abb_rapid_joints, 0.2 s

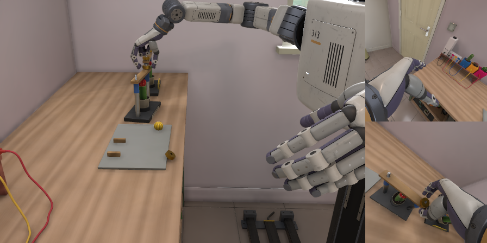R joints 110 97 -105 104 72 -62 29, 473 -567 169, 0 0 -100, 95 -32 0, 39, tips 13 19 124, 24 73 125, 7 73 125, -10 40 63, -21 40 57. L joints 12 50 40 138 65 -99 81, 431 368 325, 53 -58 -62, -73 -68 1, 96, tips 15 12 123, 21 -106 124, 4 -106 125, -13 -107 122, -28 -104 102. Torso joints 668. Base. Camera 650 683 513, -22 -88 -42, -97 25 0
T_ROB_R: MoveAbsJ [109.8,97.2,-105.0,103.5,71.7,-61.9,28.7], vmax, fine, tool0;
T_ROB_R: g_MoveTo 38.6;
T_ROB_R: Set_thumb [13.4,19.5,124.0];
T_ROB_R: Set_index [24.3,73.1,125.0];
T_ROB_R: Set_middle [6.8,73.1,124.8];
T_ROB_R: Set_ring [-9.7,39.9,62.7];
T_ROB_R: Set_little [-21.3,39.7,56.9];
T_ROB_L: MoveAbsJ [12.1,49.8,40.2,138.2,64.9,-98.7,81.0], vmax, fine, tool0;
T_ROB_L: g_MoveTo 96.0;
T_ROB_L: Set_thumb [15.0,12.0,123.1];
T_ROB_L: Set_index [21.1,-105.7,124.2];
T_ROB_L: Set_middle [4.0,-106.2,125.3];
T_ROB_L: Set_ring [-12.6,-106.9,121.5];
T_ROB_L: Set_little [-28.2,-104.4,102.2];
Set_torso [668.1];
Set_base [0.0,0.0,0.0];

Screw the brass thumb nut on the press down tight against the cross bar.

T_ROB_R: MoveAbsJ [109.7,96.5,-104.8,104.5,70.1,-63.0,32.2], vmax, fine, tool0;
T_ROB_R: g_MoveTo 39.9;
T_ROB_R: Set_thumb [15.0,19.2,123.9];
T_ROB_R: Set_index [23.3,74.1,125.0];
T_ROB_R: Set_middle [6.8,74.4,124.8];
T_ROB_R: Set_ring [-9.8,40.0,64.7];
T_ROB_R: Set_little [-21.4,39.5,58.6];
T_ROB_L: MoveAbsJ [12.1,49.8,40.2,138.2,64.9,-98.6,81.0], vmax, fine, tool0;
Set_base [0.0,-0.1,0.0];
